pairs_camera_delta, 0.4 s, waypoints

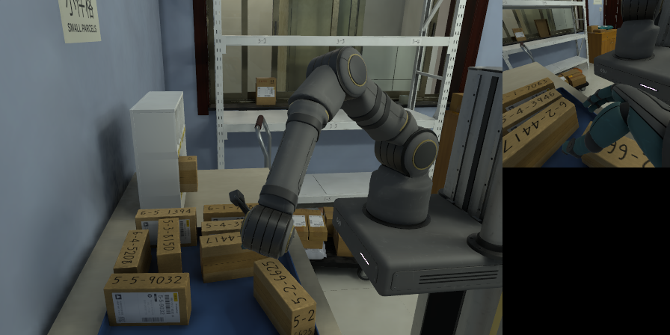R 20 147 723, -46 43 78, 82 -13 55, 61, tips 13 3 105, 17 76 105, 4 77 105. Base. Camera 527, 1 -94 -34

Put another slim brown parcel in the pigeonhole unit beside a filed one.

position x=+58 y=+41 z=-88 rotation rx=-4.6 ry=+11.2 rz=-3.5 grip=+1 thumb thumb_x=+0 thumb_y=+0 thumb_z=+0 index index_x=+0 index_y=+0 index_z=+0 middle middle_x=+0 middle_y=+0 middle_z=+0 | base forward=+0 left=+0 turn_left=+0.0
